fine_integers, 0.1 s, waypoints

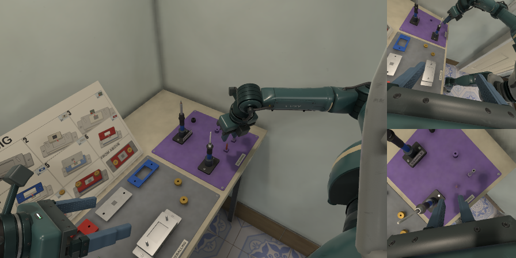R 412 -429 116, 26 -18 -95, -53 -85 1, 28. L 445 31 283, -27 -79 -55, -94 11 31, 110. Base. Camera 196 122 693, 40 -61 -69, -84 -54 0
41170,-42880,11609,28918,-8232,4641,2825,44455,3103,28260,15905,-15168,4898,11000,0,0,0

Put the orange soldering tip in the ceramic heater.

41733,-45232,7934,28814,-8202,5102,2825,44472,3099,28243,15907,-15170,4894,11000,44,-6,-6
